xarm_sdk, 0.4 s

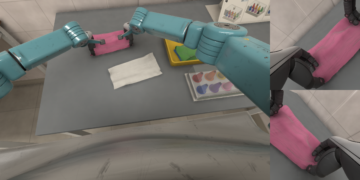R 642 -59 16, 0 0 -100, 98 18 0, 26, tips 16 29 124, 21 75 125, 4 66 126. L 612 137 15, 1 0 -100, -100 -8 -1, 31, tips 15 -22 125, 21 -72 125, 4 -64 126. Base. Head -9 66. Camera 117 -9 547, 41 -6 -91, -15 -99 0
right.set_servo_cartesian([641.9, -58.9, 15.6, 179.9, -0.2, 100.6])
right.set_gripper_position(231)
right.move_thumb(15.6, 29.4, 124.3)
right.move_index(21.0, 74.9, 125.2)
right.move_middle(4.3, 66.1, 125.8)
left.set_servo_cartesian([612.3, 136.6, 15.5, -179.7, -0.1, -85.6])
left.set_gripper_position(272)
left.move_thumb(14.7, -22.5, 125.0)
left.move_index(21.3, -72.2, 125.3)
left.move_middle(4.2, -64.1, 125.7)
base.move(0.0, 0.0, 0.0)
head.move(-8.6, 65.8)

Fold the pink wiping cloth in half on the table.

right.set_servo_cartesian([640.4, -59.8, 9.5, 180.7, -0.2, 100.5])
right.set_gripper_position(187)
right.move_thumb(15.5, 35.2, 124.4)
right.move_index(21.6, 75.5, 125.3)
right.move_middle(4.2, 65.6, 125.6)
left.set_servo_cartesian([611.5, 137.7, 10.2, -179.9, 0.0, -85.6])
left.set_gripper_position(0)
left.move_thumb(17.9, -55.4, 114.1)
left.move_index(20.3, -51.7, 120.2)
left.move_middle(4.2, -51.5, 121.8)
